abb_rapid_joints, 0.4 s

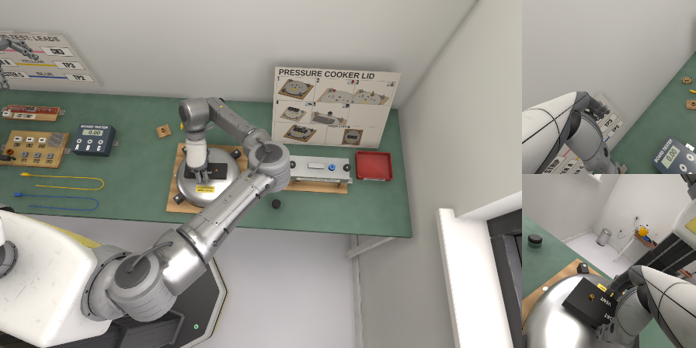R joints 70 38 -84 83 -75 98 42, 478 -127 85, 0 0 -100, -97 -26 0, 49, tips 13 17 134, 26 83 135, 7 83 135, -11 46 60. L joints 12 80 12 134 73 -88 45, 505 436 359, 0 0 -100, -100 0 0, 104, tips 9 10 133, 25 -112 135, 7 -113 135, -11 -113 131. Torso joints 761. Base. Camera 149 -454 1084, 35 13 -93, 33 -95 -1
T_ROB_R: MoveAbsJ [70.1,38.1,-84.4,82.9,-74.6,98.2,42.3], vmax, fine, tool0;
T_ROB_R: g_MoveTo 49.2;
T_ROB_R: Set_thumb [13.1,17.4,134.1];
T_ROB_R: Set_index [26.2,82.6,135.3];
T_ROB_R: Set_middle [7.4,83.0,135.1];
T_ROB_R: Set_ring [-10.8,46.3,60.0];
T_ROB_L: MoveAbsJ [11.7,80.4,12.5,134.4,72.9,-87.6,44.7], vmax, fine, tool0;
T_ROB_L: g_MoveTo 103.7;
T_ROB_L: Set_thumb [8.8,9.9,133.1];
T_ROB_L: Set_index [24.9,-112.5,134.8];
T_ROB_L: Set_middle [6.5,-112.5,135.3];
T_ROB_L: Set_ring [-11.3,-113.1,131.3];
Set_torso [761.3];
Set_base [0.0,0.0,0.0];

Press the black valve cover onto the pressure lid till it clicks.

T_ROB_R: MoveAbsJ [69.8,37.8,-84.6,82.5,-74.9,97.9,42.1], vmax, fine, tool0;
T_ROB_R: g_MoveTo 34.1;
T_ROB_R: Set_thumb [20.1,64.4,118.1];
T_ROB_R: Set_index [23.8,58.8,129.5];
T_ROB_R: Set_middle [6.1,57.0,125.3];
T_ROB_R: Set_ring [-10.8,45.7,60.3];
Set_base [0.2,-0.2,0.0];
